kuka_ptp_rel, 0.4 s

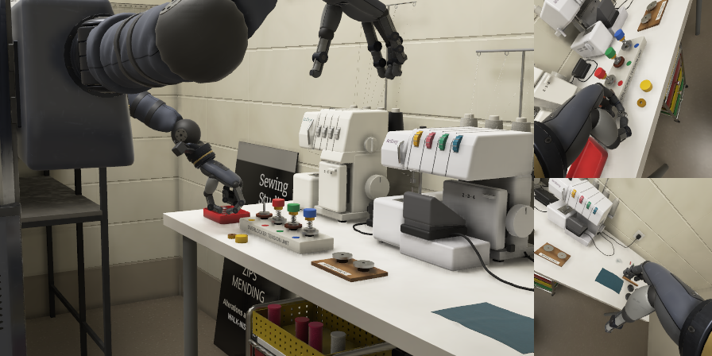R joints 93 91 -52 129 92 -92 39, 380 -362 1138, 0 0 -100, 100 0 0, 96, tips 15 -12 123, 21 106 124, 4 106 125, -13 107 122, -28 104 102. L joints 89 78 -122 112 75 -22 1, 451 320 788, 0 0 -100, -79 61 0, 3, tips 18 -34 106, 18 -58 108, 6 -45 65, -10 -42 57, -22 -41 52. Torso joints 657. Base. Camera -169 -1252 1134, 42 90 -15, 91 -42 1

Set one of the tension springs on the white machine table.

L: PTP_REL {A1 -5.95, A2 -3.58, A3 -0.44, A4 -4.26, A5 -4.95, A6 5.97, A7 3.32}
L: GRIP(0.0)
